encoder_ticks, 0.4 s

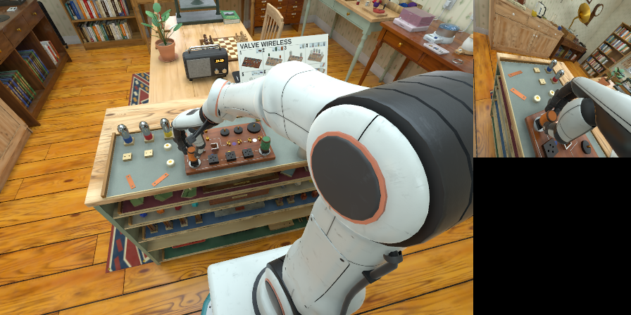R joints -9 -2 126 34 34 -71, 533 175 103, 0 4 -100, 77 63 2, 21, tips 21 45 176, 34 88 178, 8 87 177, -14 61 79, -31 59 72. Torso joints 461. Base. Camera 15 140 673, 62 -14 -77, -23 -97 0
1940,2025,3480,2432,2434,1243,21,21,45,176,34,88,178,8,87,177,-14,61,79,-31,59,72,461,0,0,2048

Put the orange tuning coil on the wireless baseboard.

1940,2028,3484,2442,2429,1236,6,24,71,168,31,72,173,8,76,172,-14,61,79,-30,59,73,461,0,0,2048
